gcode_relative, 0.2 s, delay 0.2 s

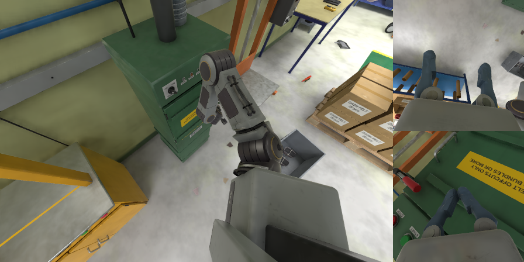R 214 -544 1112, 15 -77 -62, 29 63 -72, 0. L 325 384 1416, 15 -7 -99, -50 -87 -1, 72. Base. Head -75 63. Camera 177 -61 1733, 12 -44 -89, -96 -27 0

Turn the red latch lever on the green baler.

T1 G91 G1 X-8.2 Y-20.5 Z-2.1 A-2.2 B3.2 C7.1 S0.2
